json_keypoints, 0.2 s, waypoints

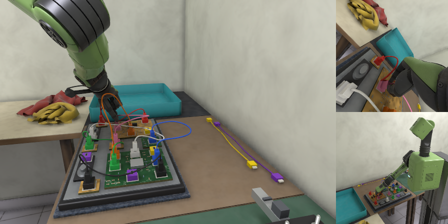R 319 -360 84, 15 -31 -94, 95 31 5, 1, tips 15 35 123, 16 59 125, 7 44 68, -10 41 61. Base. Camera -404 -667 359, 94 15 -32, 15 -99 -1
{"arm": {"points": [301.0, -322.4, 196.3, 308.9, -362.9, 83.2, 329.1, -356.3, 84.2], "thumb": [14.7, 35.0, 123.5], "index": [16.1, 59.0, 124.8], "middle": [6.5, 43.6, 68.2], "ring": [-9.8, 40.6, 60.9]}, "base": [0.0, 0.0, 0.000]}

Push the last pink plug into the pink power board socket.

{"arm": {"points": [299.3, -322.0, 204.0, 299.6, -370.0, 92.3, 336.0, -355.7, 93.2], "thumb": [15.7, 22.0, 124.5], "index": [15.1, 71.0, 124.8], "middle": [6.5, 44.6, 72.2], "ring": [-9.9, 40.4, 66.3]}, "base": [-0.1, 0.0, 0.000]}
